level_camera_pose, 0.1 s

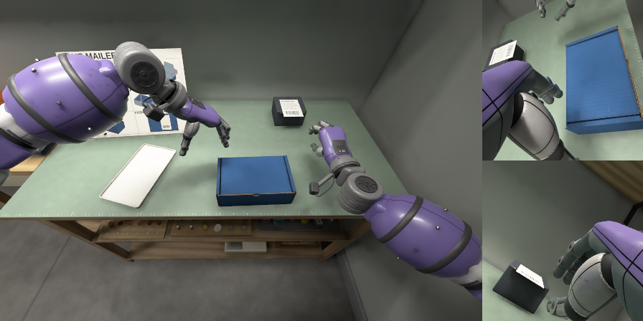R 223 395 414, -4 64 76, -4 -77 64, 25, tips 15 27 125, 23 67 126, 6 67 126, -10 40 66. L -93 348 335, -12 99 -7, -89 -14 -43, 96, tips 15 10 124, 21 -104 125, 4 -104 125, -13 -104 122. Base. Head 0 50. Camera 517, 0 77 64, 100 0 0
R556599353496564576496423564025t500500500i500500500m500500500r500500500 L477587334488599493411486457096t500500500i500500500m500500500r500500500 B500500500 E500500

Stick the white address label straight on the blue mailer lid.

R556598352496564577496423564025 L477586333488599494411486457096t500501500m500501500 B498500500
